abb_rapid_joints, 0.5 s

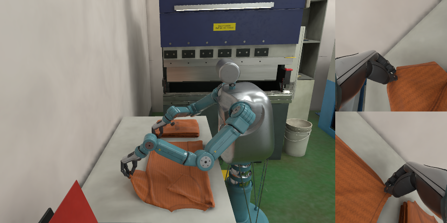R joints 54 31 -55 108 19 -85 57, 559 -138 48, 8 0 -100, 100 -2 8, 0, tips 15 35 124, 21 49 125, 4 47 125. L joints 52 21 -4 77 23 -78 -2, 666 349 88, 7 0 -100, -100 2 -7, 0, tips 14 -37 125, 22 -51 126, 3 -50 125. Torso joints 253. Base. Camera 423 1410 811, 3 -94 -34, -100 -3 -3
T_ROB_R: MoveAbsJ [54.3,30.5,-54.8,108.2,19.3,-85.1,57.1], vmax, fine, tool0;
T_ROB_R: g_MoveTo 0.0;
T_ROB_R: Set_thumb [15.3,35.1,124.3];
T_ROB_R: Set_index [21.4,48.7,125.1];
T_ROB_R: Set_middle [4.1,46.6,125.1];
T_ROB_L: MoveAbsJ [52.5,21.4,-3.6,77.2,22.6,-78.3,-2.5], vmax, fine, tool0;
T_ROB_L: g_MoveTo 0.0;
T_ROB_L: Set_thumb [14.1,-37.5,125.0];
T_ROB_L: Set_index [21.7,-50.9,125.6];
T_ROB_L: Set_middle [3.1,-49.8,125.3];
Set_torso [252.9];
Set_base [0.0,0.0,0.0];

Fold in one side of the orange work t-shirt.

T_ROB_R: MoveAbsJ [52.4,32.3,-55.2,113.8,15.0,-85.6,59.5], vmax, fine, tool0;
T_ROB_R: Set_thumb [18.4,64.6,110.8];
T_ROB_R: Set_index [18.3,27.9,113.9];
T_ROB_R: Set_middle [5.1,37.1,119.4];
T_ROB_L: MoveAbsJ [46.6,24.1,0.1,93.9,25.2,-85.0,0.3], vmax, fine, tool0;
T_ROB_L: Set_thumb [18.7,-70.6,109.2];
T_ROB_L: Set_index [18.8,-30.6,115.4];
T_ROB_L: Set_middle [4.8,-39.7,119.9];
Set_base [0.0,-0.2,0.0];
